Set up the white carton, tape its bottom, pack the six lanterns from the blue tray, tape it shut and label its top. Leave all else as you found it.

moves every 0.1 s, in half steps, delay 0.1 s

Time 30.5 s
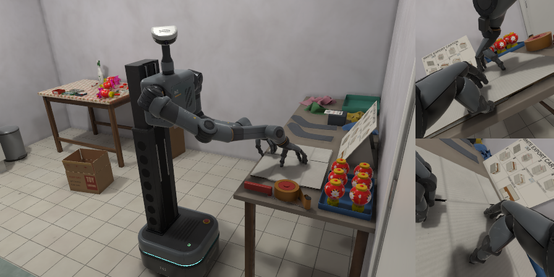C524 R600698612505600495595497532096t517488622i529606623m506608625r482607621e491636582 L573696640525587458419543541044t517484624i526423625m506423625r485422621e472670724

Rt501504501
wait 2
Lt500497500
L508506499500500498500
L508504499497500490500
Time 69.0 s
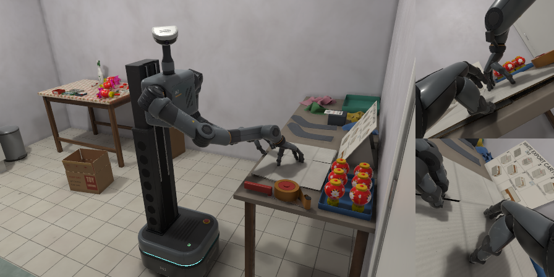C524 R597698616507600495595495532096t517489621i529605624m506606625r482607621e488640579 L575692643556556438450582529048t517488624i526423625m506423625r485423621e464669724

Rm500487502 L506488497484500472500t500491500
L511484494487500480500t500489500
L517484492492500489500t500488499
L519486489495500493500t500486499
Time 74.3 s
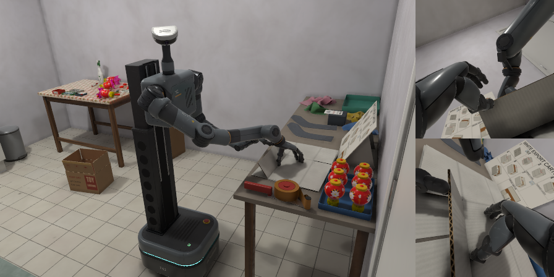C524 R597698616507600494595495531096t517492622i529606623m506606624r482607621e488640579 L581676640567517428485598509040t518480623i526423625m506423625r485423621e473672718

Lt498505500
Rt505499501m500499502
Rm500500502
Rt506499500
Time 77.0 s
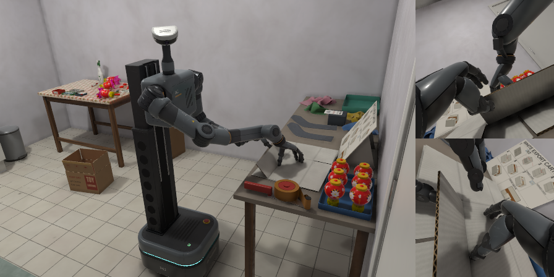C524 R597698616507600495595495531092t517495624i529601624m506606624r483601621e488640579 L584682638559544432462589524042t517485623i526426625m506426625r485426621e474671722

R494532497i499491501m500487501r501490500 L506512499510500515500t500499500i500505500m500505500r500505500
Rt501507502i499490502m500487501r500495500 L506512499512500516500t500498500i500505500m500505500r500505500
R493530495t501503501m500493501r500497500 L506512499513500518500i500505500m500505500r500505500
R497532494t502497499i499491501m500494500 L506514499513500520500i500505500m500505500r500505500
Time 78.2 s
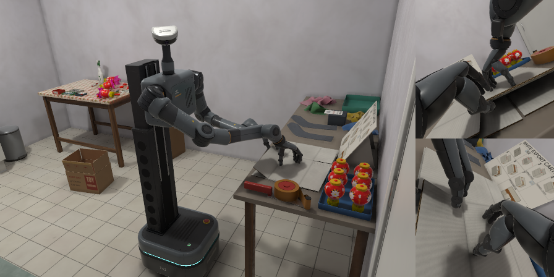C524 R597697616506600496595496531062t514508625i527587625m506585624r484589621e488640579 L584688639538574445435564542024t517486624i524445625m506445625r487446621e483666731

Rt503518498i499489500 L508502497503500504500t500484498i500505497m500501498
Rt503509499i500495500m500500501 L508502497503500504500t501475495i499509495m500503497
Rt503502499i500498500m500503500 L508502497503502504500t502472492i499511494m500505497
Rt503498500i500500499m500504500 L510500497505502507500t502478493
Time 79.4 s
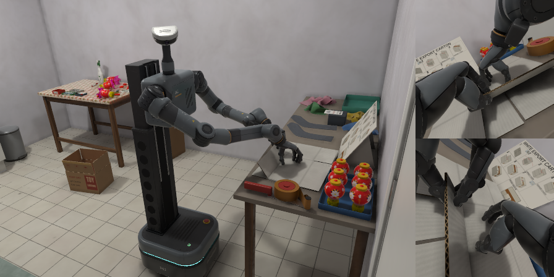C524 R597697616506600496595496532055t515514623i527583625m506588624r484589621e488640579 L588685636509593464421529554000t517470622i523456623m506453623r487453621e511651736

L521500493520502530500e568460481
L518502496517502524500e550472479
L514502498512502516500
L508504501505502507500
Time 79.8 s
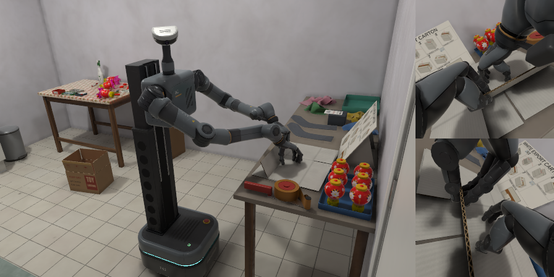C524 R597697616506600496595496532055t515514623i527583625m506588624r484589621e488640579 L590684634492596475419509558000t517470623i523455623m506453623r487453621e521646733

R497532492t502491500 L503506504500500498500m500506497r500501500
R497530492 L497510508494500489500
R497524490 L493512509490498483500
R498508488 L491512511487498480500
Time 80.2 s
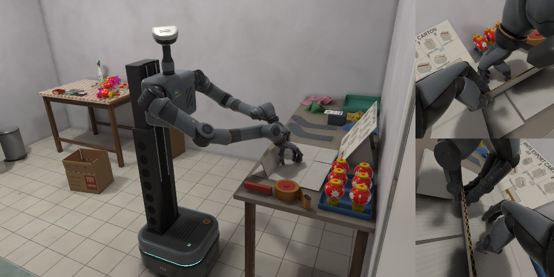C524 R597697616506600496595496532057t515513623i527583625m506588624r484589621e488640579 L590684635498596472419515557000t517470623i523455623m506453623r487452621e516648735

R502490488 L491512509485498480500
R507476489i500503499 L493510507490500483500
R505466493m500501500 L495510505494500489500
R503478494 L499508504497500494500
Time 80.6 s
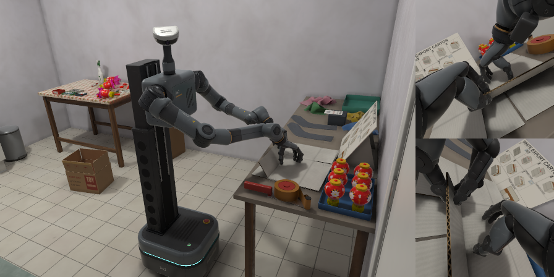C524 R597694614505600495595497531067t517505623i527588625m506588624r484589621e488639577 L588685636511592463422532554000t517470623i523455623m506454623r487452621e507653738

R502492498 L500506502
hold
L502500500500500500500
hold
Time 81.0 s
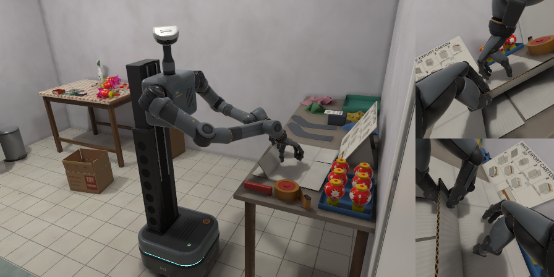C524 R597692614505600495595497531068t517505623i527589624m506589624r484589621e489638576 L588685637513591461423534553000t517470623i523455623m506453623r487452621e506653738

hold
L500502500
hold
Li499514493m500506497
L502504500
L502508500502500502500
L502510498r500499500
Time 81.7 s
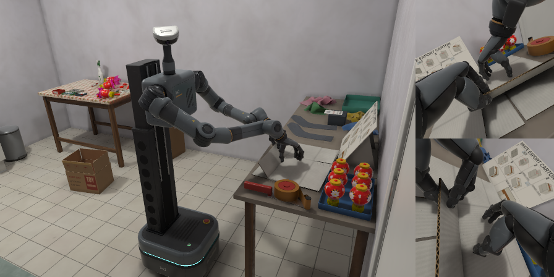C524 R597692614505600495595497531068t517505623i527589624m506589624r484589621e489638576 L588685637513591461423534553000t517470623i523456623m506454623r487453621e506653738

L502510498503500504500
hold
L502508500r500504498
hold
hold
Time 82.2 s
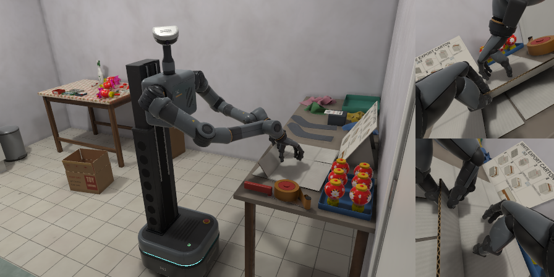C524 R597692614505600495595497531068t517505623i527589624m506589624r484589621e489638576 L588685636513591461422533553000t517470623i523456623m506454623r487453620e506653738

Lr500502499
R504502499
hold
hold
R500500498t500502500i500498500m500499500
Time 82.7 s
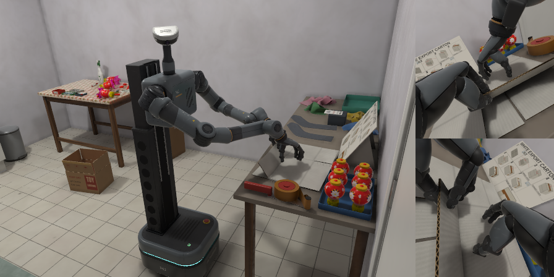C524 R598692614505600495595497531068t517505623i527589624m506589624r484589621e489638577 L588685636513591461422533553000t517470623i523456623m506454623r487453620e506653738

R497488492t500508500i499492500m500494500r501494500
R492472483t500511500i499489500m500488500r501489500 Lr500501500
R484450472t500506500i499494500r501489500
R476432461t500504500i500495500m500495500r500495500
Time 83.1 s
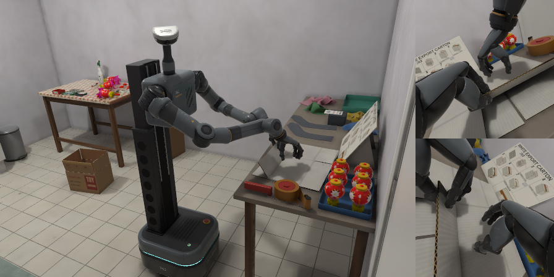C524 R595686611505600495595497531049t517514623i527579624m506579624r484580621e487638572 L588685636513591461422534553000t517470623i523456623m506454623r487453621e506653738

R462422461501502496500t500501500i500499500m500501500r500498500
R449426469503504490500t501508500i500495500m500499500
R429440483505506481500t500499500i500500501m500500501
R413452496509506475500t500506500i500496500m500497500
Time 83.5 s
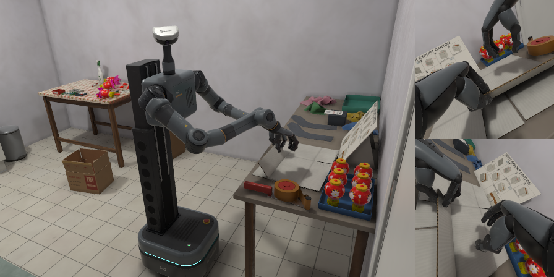C524 R585670605513599497595488528043t517518623i526576625m506578625r485578621e476641558 L588685636513591461422533553000t517470623i523456623m506454623r487453621e506653738

R400460506510508468500t500499500i500501500m500499500
R396464510510510466500
R401470516510510466500 L500506500m500507496
R410476522510510466500 L498500500503500504500
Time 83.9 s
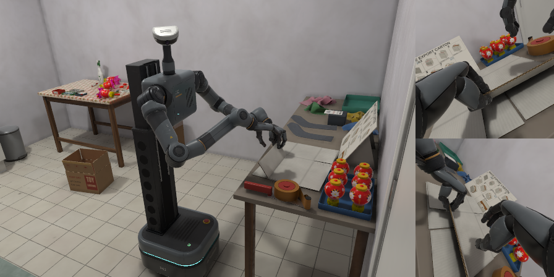C524 R564662606537593502591463520043t517517623i526577625m506577625r485578621e453654552 L588685636513591461422533554000t517470623i523456623m506454623r487453621e506653738

R430494534510510466500t500499500 L496490499505498507500
R446510546511510464500e409560557 L492478499508498511500
R461522558511510464500e414560580 L488468500508498513500
R470530565509510464500e416556606 L488464500510498513500
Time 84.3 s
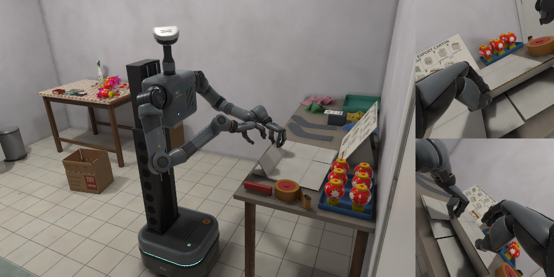C524 R552662615560580505579440510044t517517623i526577625m506577625r485578621e433666563 L586681636508593465420527553000t517470623i523456623m506454623r487453621e509651739

R478532564510510466500e419546618 L490466499510500513500
R480530561510510466500e421534628 L492466499508500511500
R483528555508508469500e437518612 L492470499508498511500
R485530553507506475500e466506559 L490472499508498511500
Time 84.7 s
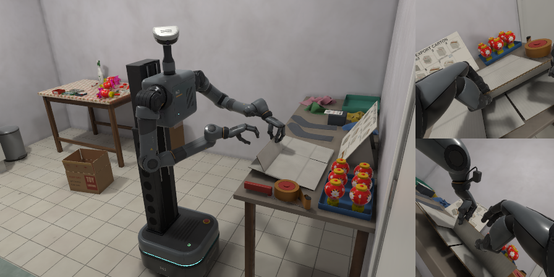C524 R548667627578563504563422500044t517516623i526577625m506577625r485578621e417674588 L584674636501595470417518554000t517470623i523456623m506454623r487453621e514647739

R487532552507504477500e500500502 L492474499508500511500t504476491i499514492r500501500
R501532554508506473500 L492472497508500511500
R516532560510508466500 L492472497508498511500
R531530564509508464500 L492474499505498509500
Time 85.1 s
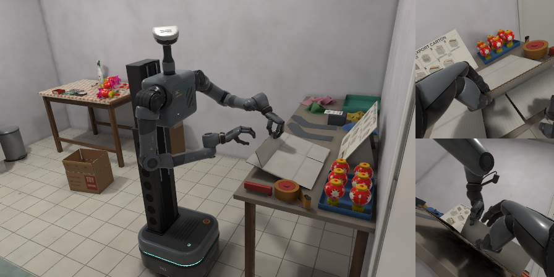C524 R548673637587549502549413494044t517516623i526577625m506577625r485578621e419674588 L582669636495596474416510554000t517470623i523456623m506454623r487453621e517644739

R543526563508506469500 L494482501505500507500
R539520551507504475500 L498490500503500506500
R529514536506504483500 L500496500
R515508518503502492500
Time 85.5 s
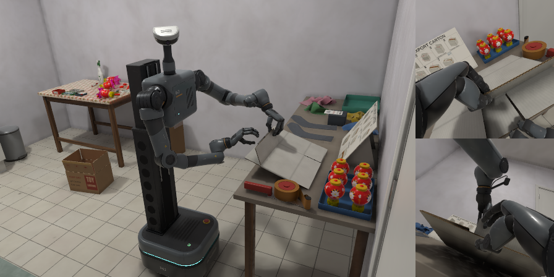C524 R557677650596527500527405486044t517516623i526577625m506577625r485578621e441673593 L581666636491597475415506553000t517470623i523456623m506454623r487453621e520642738

Lm500507495r500499500
R500500500
hold
L498500500502500502500
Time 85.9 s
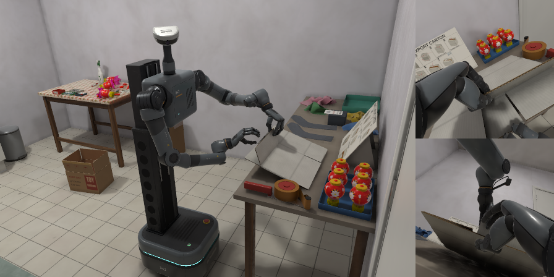C524 R558678651597526500525404486044t517516623i526577625m506577625r485578621e442673593 L581666636491597476415506553000t517470623i523456623m506454622r487452621e520642738

Lt503477492i499514493m500507496r500504498
hold
Re522494481
Re543486464 Lr500502499
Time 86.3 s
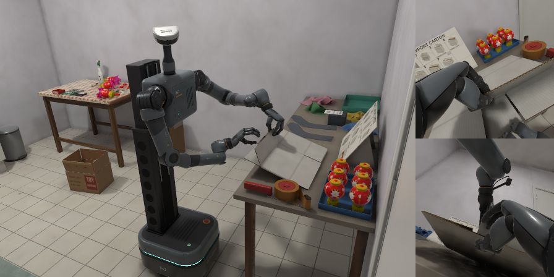C524 R558677651597526500526404486044t517516623i526577625m506577625r485578621e444672592 L581666636491597476415505553000t517470623i523456623m506454622r487453621e520642738

Re553480460
Re556476464
Re556474468
Re557472472
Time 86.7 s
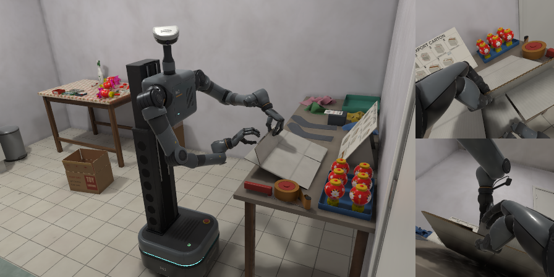C524 R558677651597526500525404486044t517516623i526577625m506577625r485578621e456667584 L581666636491597476415505553000t517470623i523456623m506454622r487453621e520642738

R504502497t500504500i500496500m500496500r500496500e554472479
R511504494t500505500i500495500m500495500r500495500e535480489
R521506489500500502500m500495500r500495500e516490498 Li499515492r500501500
R534508481503500504500t500504500i500495500m500495500r500495500e512492500
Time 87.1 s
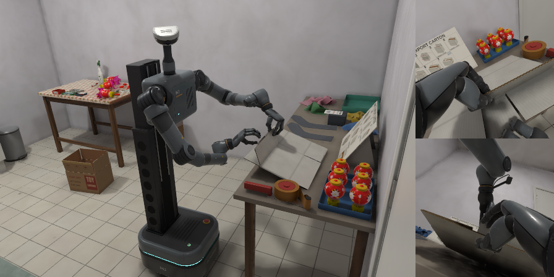C524 R560678649597526500526404486036t517521623i526573625m506572625r485573621e463663581 L581666636491597476415505553000t517470623i523456623m506454622r487453621e520642738

R541510476t500503500i500495500m500495500r500495500e516490500
R543512476t500503500m500495500r500495500
R537510479500502502500t500504500i500495500m500495500r500494500
R526508484i500496500m500495500r500494500
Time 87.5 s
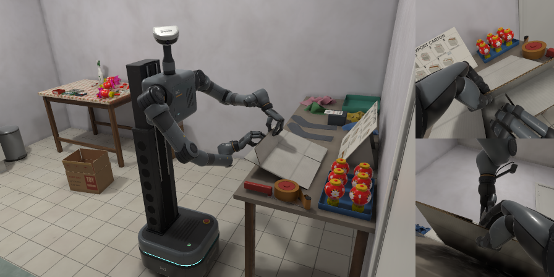C524 R569681644596528499527405484026t517524623i525567625m506566625r486567621e467661581 L581666636491597476415505553000t517470623i523456623m506454622r487453621e520642738

R515504492t500504500i500495500m500495500r501494500
R505502495t500504500i500495500m500495500r501494500
Rt500504500i500495500m500495500r501494500
Rt500504500i500495500m500495500r501494500
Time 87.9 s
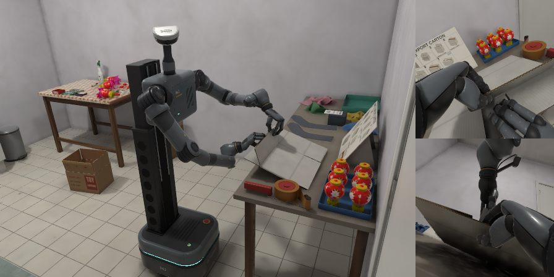C524 R571681643596528499528405484016t517529624i525561625m506560625r486559621e468661582 L581666636491597476415505553000t517470623i523456623m506454622r487453621e520642738

R500500500t500504500i500495500m500495500r501494500
Rt500505500i500495500m500495500r501494500
Rt500505500i500495500m500494500
Rt500505500i499495500
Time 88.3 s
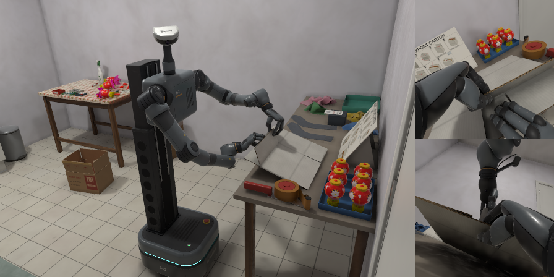C524 R571682643596528499528405484004t517534624i524555625m506554625r487552622e468661582 L581666636491597476415505553000t517470623i523456623m506454622r487453621e520642738

R502500500t500505500i500496500r500499499 Lm500508495r500499500
Rt500503499i500498499m500498499r500498499
Rt501513496i500494497m500496498r500497499
Rt502522491i499489495m500493496r500497498
R500498498t503526488i499486493m500492495r500496498 L502494500i499514492m500507496r500504498
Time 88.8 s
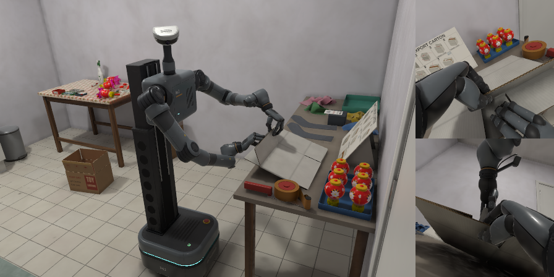C524 R571682643596528499528405485000t517536624i524552624m506552625r487551621e468661582 L581666636491597476415505553000t517470623i523456623m506454622r487452621e520642738

R500494498i499487494 L506480497500500500500
R501488496502500502500t503525489i499486494m500490496 L514460496500500498500i499515492r500502499
R501478492503500504500 L522434495497500494500
R501468490505500505500 L530412496497500492500
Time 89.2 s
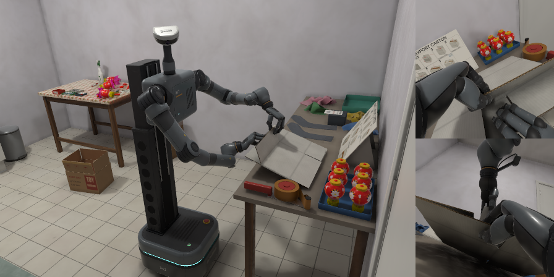C524 R571680643596529499528405484000t517538623i524552624m506552625r487552621e467660580 L583660636492597475415507553000t517470623i523456623m506454622r487453620e523640737

R498460488507500509500 L538400497495500491500
R498454484510500513500 L544398498495500491500r500502499
R496446482510502515500 L551400501495498491500
R495444480510502515500 L557404502495498491500
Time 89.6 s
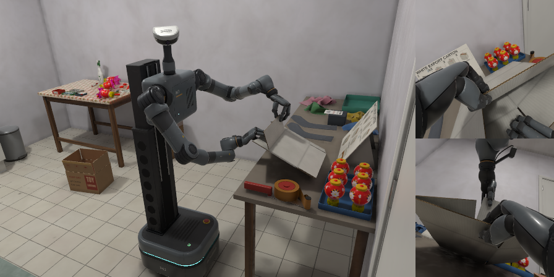C524 R571671640593536501536409479000t517537623i524551624m506552625r487552621e465660574 L591639635499596471416515552000t517470623i523456623m506455622r488455620e530634733

R495440480512504514500 L565410505495498493500
R495434478514506516500e488502487 L574414506495498493500
R493428477517508518500e491502493 L578422508495500493500
R493422475517508522500e494504503 L584432509495500493500
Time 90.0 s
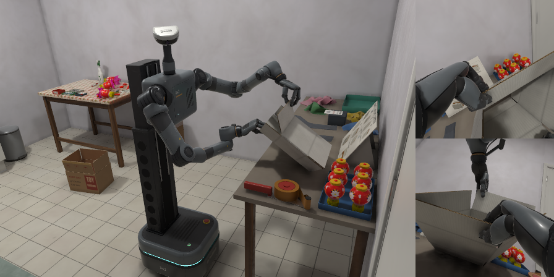C524 R570658636588547503546416470000t516537623i524551624m506552626r487553622e462661571 L605621635504594467416521550000t518470623i523455623m506456622r488455619e538625727

R494420471519510524500e500506514 L590446510495500493500m500504497
R493420467520514526500t505525489m500489493r501493497e509504523 L592462512497502494500
R495422462522516527500e525494519 L594478511497504496500
R495428460522516527500e543476504 L590494510498504498500
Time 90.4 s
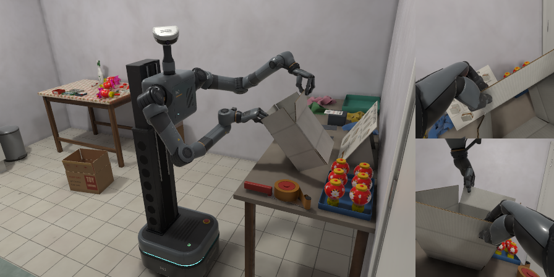C524 R569641630579562505557431456000t516537623i524551624m506552626r487554622e464661574 L624610637507593465418525551000t518469623i523454623m506455622r488456619e545617718

R496436456522518527500e553462491 L582512507500504498500
R497444452522520527500e554454484 L574524506502504500500
R501454447522520525500e545458490 L562536508502506502500
R500462443524520525500e537462489 L550540511502506502500t501478492i499518490r500499501
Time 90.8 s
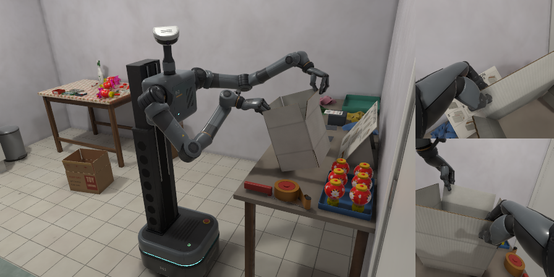C524 R568629620565575507563452439000t516537623i524551624m506552625r487554622e474652571 L641613639504593465419524554000t518469623i523454623m506455622r488455620e549611707

R498472442521518523500e526470486 L533544522504504501500
R497480446519514520500e513482492 L518538530504502501500
R494486456514510514500 L504526532504500501500
R494492473509506509500 L498514527
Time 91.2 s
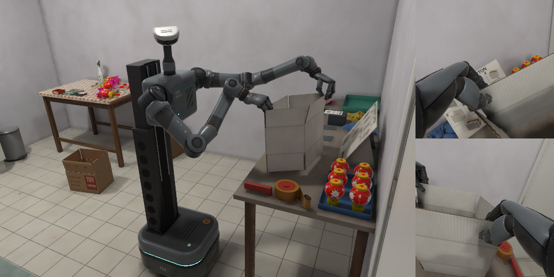C524 R568625608553584513562472427000t516537623i524551624m506552625r487554622e477648569 L647622643500595467421520557000t518469622i523454623m506454622r487454621e549610704

R496496484 L496506517
Ri499488495r501491496
R497498496
hold
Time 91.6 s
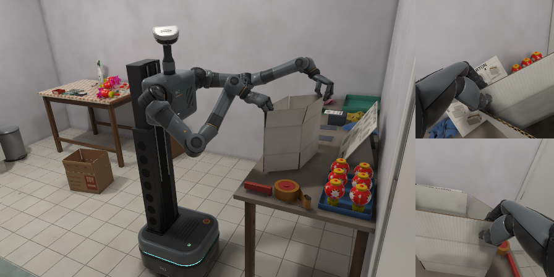C524 R568624606550585515563476426000t516537623i524551624m506552625r487555622e477648569 L646623645500595468420519558000t518469623i523454623m506454622r487454621e549611706

R496498501 L504498499500500498500
R499498510e508494501 L506498487500502498500
R504498526500506498500e518482502 L510498466500504498500
R510498543502510498500e533466504 L514498442500506498500
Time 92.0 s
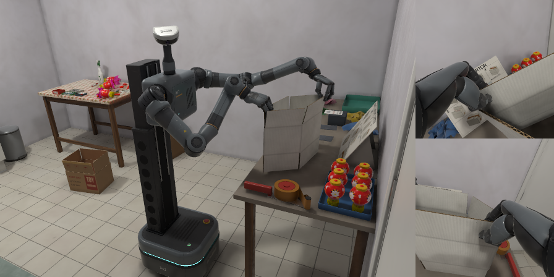C524 R568624608551585514562475425000t516537623i524551624m506552625r487554622e479646569 L647623643499595468421519558000t518469622i523454623m506454622r487453621e550609702

R516500558502512500500e544452508 L510496424500508498500t500479493r500502499
R521500568502512500500e551444517 L497498416500510498500
R523500567502510500500e548444524 L486500425500510498500
R517506554500508500500t506525489r501491495e535456519 L483508446500506498500
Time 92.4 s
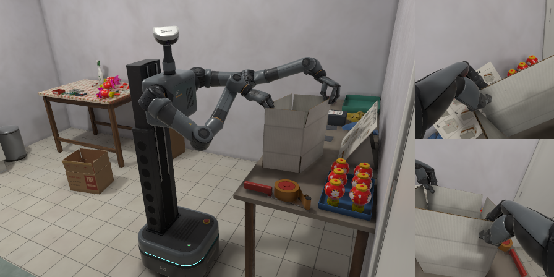C524 R572625620552585510556475421000t516537623i524551624m506552625r487554622e489635572 L648623627497595469425519564000t517469622i523454623m506454623r487453621e550603687

R511514537e521468509 L485514466498504498500
R506516517e508482497 L492516483
R503512504502502500500t506525489i499488494r500494497e501490492 L497512494
Re499496494 L500512500
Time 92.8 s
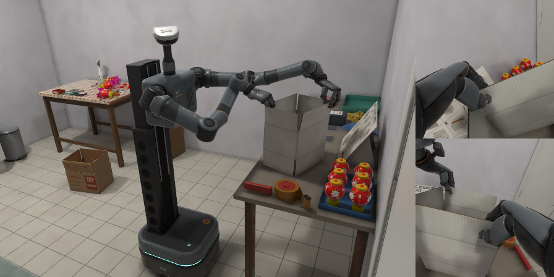C524 R574627627552585509554475419000t517537623i524551625m506552625r487553621e492630572 L645625621497595468427520566000t517469622i523454623m506453623r487452621e550605686

hold
R502502500
hold
L502502500500500502500
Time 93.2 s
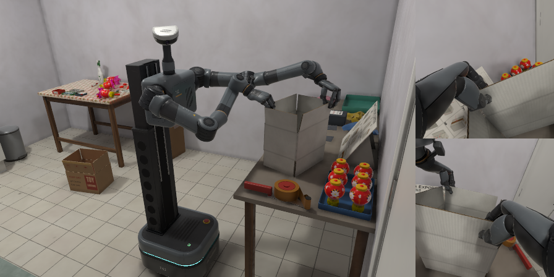C524 R574628627552585509554475419000t517538623i524552624m506552625r487553621e492630572 L645625621497595468427520566000t517469622i523454623m506453623r487452621e550605687

hold
L504502499500500500500
R500498500 L502502502
Lt502479493r500504498
